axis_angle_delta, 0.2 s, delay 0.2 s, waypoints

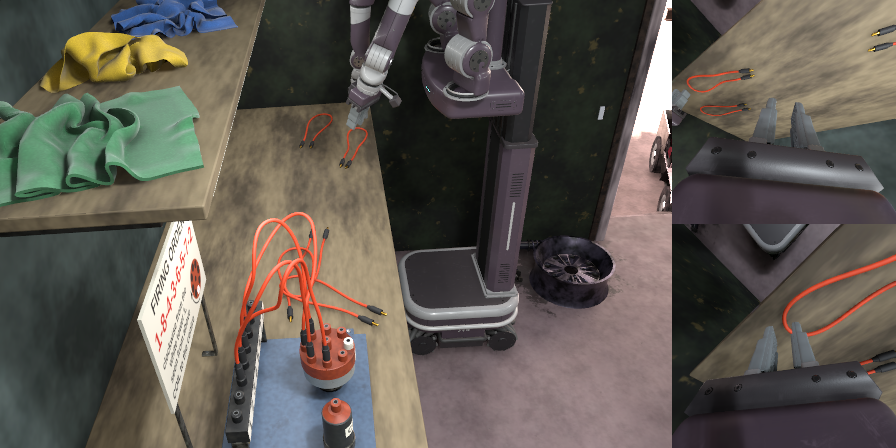R 350 -215 877, 0 0 -100, 51 86 0, 23. L 387 233 1076, 31 -24 -92, 64 77 1, 24. Base. Camera 428 1784 1831, 2 -81 -58, -100 2 -6

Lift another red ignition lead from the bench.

right position: 0.0 0.1 -1.0; rotation: 0.20 -0.95 0.24 0.2
left position: 0.0 0.1 0.0; rotation: 0.41 0.09 0.91 0.1
base: 0.0 0.0 0.0
